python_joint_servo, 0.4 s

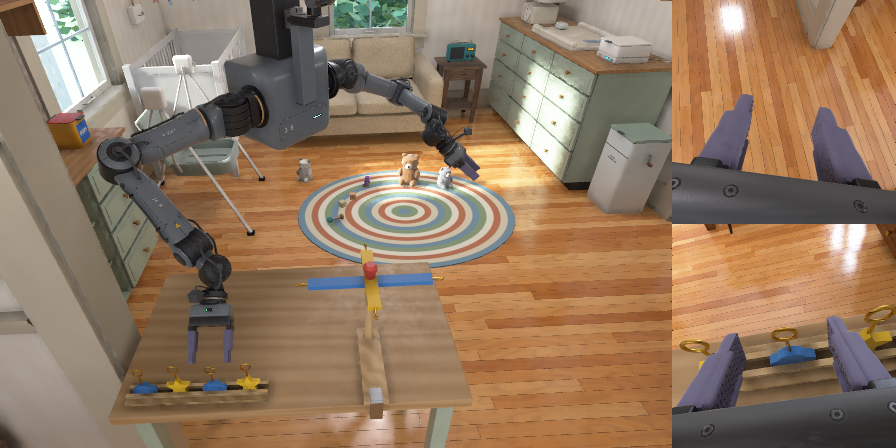R joints 88 97 -126 105 -7 -47 -61, 418 -681 106, 55 -61 -58, -74 -67 0, 72. L joints 11 66 -22 119 -40 -62 -69, 529 425 157, 71 32 -63, 41 -91 0, 52. Torso joints 389. Base. Camera 1071 -949 937, -54 60 -58, 76 65 -3
right.servo_j([1.540, 1.695, -2.202, 1.841, -0.114, -0.828, -1.067])
right.gripper.move(0.072)
left.servo_j([0.184, 1.155, -0.380, 2.075, -0.699, -1.076, -1.208])
left.gripper.move(0.052)
torso.move(0.389)
base.move(0.000, 0.000, 0.000)

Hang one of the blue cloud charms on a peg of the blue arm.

right.servo_j([1.389, 1.509, -2.263, 1.652, 0.036, -0.780, -0.958])
left.servo_j([0.184, 1.155, -0.378, 2.076, -0.703, -1.075, -1.205])
